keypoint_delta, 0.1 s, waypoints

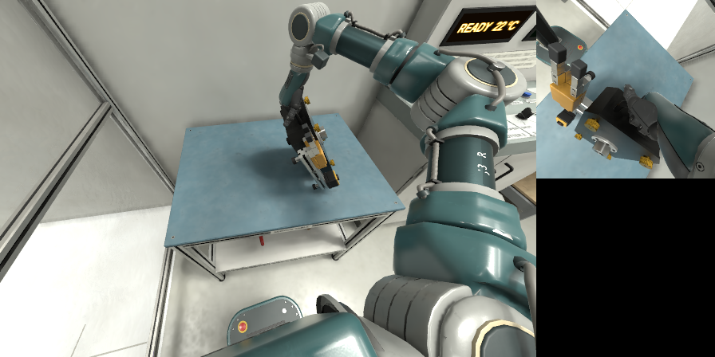R 111 326 500, 54 84 10, -83 55 -12, 0, tips 55 100 78, 23 48 60, 5 46 56, -13 45 55, -29 41 58. Base. Head -17 52. Camera 1410, 0 79 61, 100 0 0

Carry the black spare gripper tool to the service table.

R479507495496502510495501511t502499501i501501498m500501498r500501498l500500498 B500499500
